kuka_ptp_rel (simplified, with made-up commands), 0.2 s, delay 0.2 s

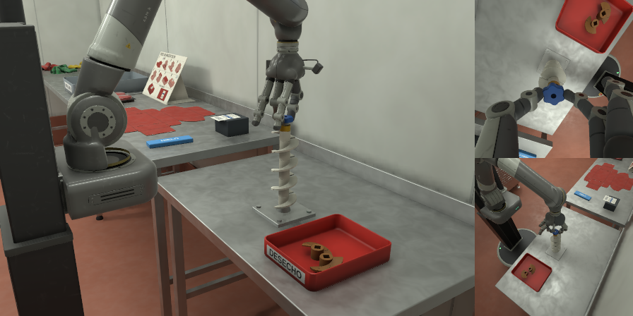R joints 11 20 17 99 -28 74 145, 589 29 311, -1 -1 -100, -92 -40 1, 35, tips 0 -31 175, 30 97 176, 0 27 178, -30 108 170. Torso joints 741. Camera -141 -956 610, 47 82 -33, 86 -50 -1

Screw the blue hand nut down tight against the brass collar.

PTP_REL {A1 0.12, A2 -0.21, A3 0.24, A4 0.34, A5 -0.10, A6 -0.37, A7 -1.23}
GRIP(20.0)
SET_thumb({thumb_x 0.0, thumb_y -12.3, thumb_z 5.9})
SET_middle({middle_x 0.0, middle_y 18.7, middle_z 11.6})
